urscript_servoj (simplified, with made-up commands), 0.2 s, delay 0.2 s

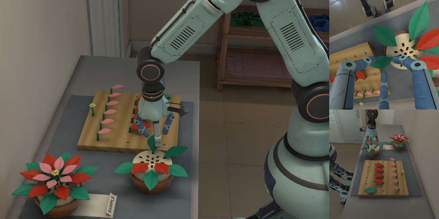R joints -2 18 115 -6 43 -35, 399 1 141, -7 -7 -100, 74 66 -10, 45, tips 0 -31 147, 26 15 147, -26 15 147. Torso joints 254. Base. Camera 318 1021 976, 5 -81 -59, -100 -7 2
servoj([-0.0405, 0.3063, 2.0003, -0.1025, 0.7538, -0.6117])
rq_move(174)
set_thumb([0.000, -0.031, 0.147])
set_index([0.026, 0.015, 0.147])
set_middle([-0.026, 0.015, 0.147])
set_torso([0.254])
set_base([0.000, 0.000, 0.0000])

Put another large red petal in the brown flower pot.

servoj([0.1089, 0.3600, 1.9260, -0.0052, 0.8027, -0.1649])
rq_move(173)
